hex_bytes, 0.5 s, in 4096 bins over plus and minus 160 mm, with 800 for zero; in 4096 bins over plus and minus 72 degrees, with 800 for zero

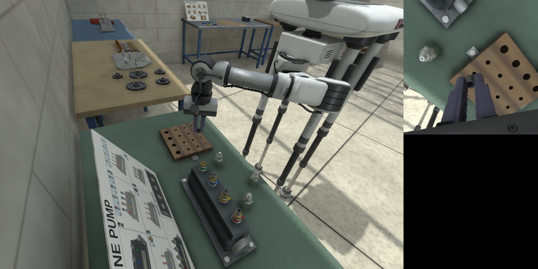R 23 433 557, 0 100 1, -100 0 3, 11. Base. Camera 596, 5 64 77, 100 -8 0

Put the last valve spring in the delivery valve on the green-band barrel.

D5372268A800800800FFF800800800
